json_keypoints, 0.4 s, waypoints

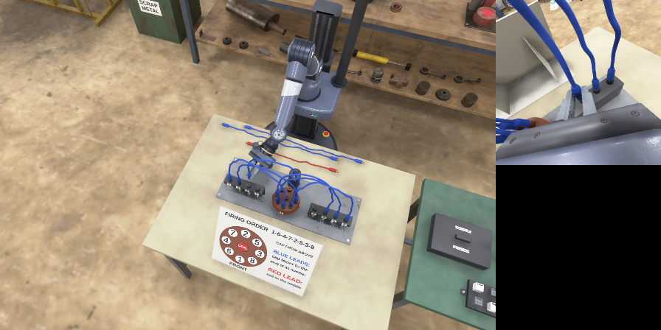R 681 -74 177, 75 -30 -59, -36 -93 1, 15. Base. Camera 1329 211 1529, -45 -20 -87, -37 93 -3
{"arm": {"points": [590.7, -38.4, 247.9, 687.0, -57.4, 176.6, 674.1, -90.4, 176.8]}, "base": [0.0, 0.0, 0.000]}

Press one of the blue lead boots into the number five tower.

{"arm": {"points": [603.4, -34.9, 231.3, 696.7, -64.5, 161.1, 688.7, -83.2, 161.3]}, "base": [0.1, 0.2, 0.000]}
